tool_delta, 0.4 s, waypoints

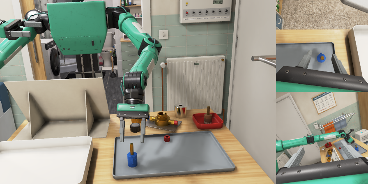R -437 78 1085, 100 7 -5, -6 23 -97, 110. L -39 440 782, -8 84 -54, -99 0 15, 60. Base. Camera 551, -1 32 95, 100 4 0

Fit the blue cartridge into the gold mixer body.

R500500500500500500500 L490502514485497521500 B500500500
